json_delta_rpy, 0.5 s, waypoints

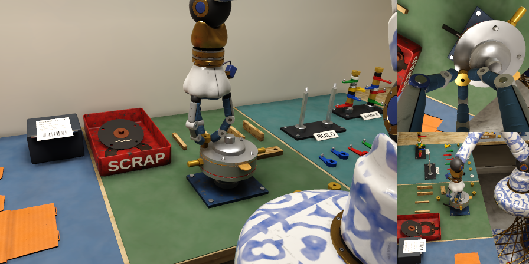R 467 -7 119, 0 0 -100, -99 14 0, 18, tips 0 -18 146, 15 8 145, -15 9 146. Base. Camera -65 379 429, 75 -52 -42, -56 -83 3

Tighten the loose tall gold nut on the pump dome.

{"arm": {"position": {"x": 0.1, "y": 0.0, "z": 0.7}, "rotation": {"roll": 0.1, "pitch": 0.1, "yaw": -67.7}, "grip": 0.02, "thumb": {"thumb_x": 0.0, "thumb_y": 17.4, "thumb_z": -9.0}, "index": {"index_x": -20.4, "index_y": -11.0, "index_z": -12.4}, "middle": {"middle_x": 20.4, "middle_y": -12.4, "middle_z": -13.4}}, "base": {"forward": -0.1, "left": -0.1, "turn_left": 0.0}}
